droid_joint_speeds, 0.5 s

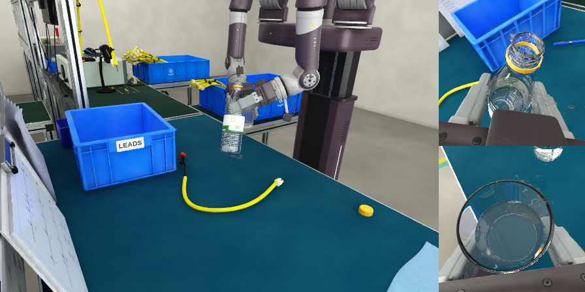R joints -17 35 87 55 127 42 3, 367 32 104, 26 65 -72, 93 -37 1, 79. L joints 13 54 45 91 -42 -70 -33, 490 141 172, 75 -48 -45, -65 -65 -38, 57. Torso joints 872. Camera 1021 817 425, -53 -75 -40, -83 56 3

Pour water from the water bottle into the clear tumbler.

[-0.15, -0.53, -0.42, 0.63, -0.40, -0.54, 0.58, 0.27, 0.00, 0.00, 0.00, 0.00, 0.00, 0.00, 0.00, 0.53, 0.000]
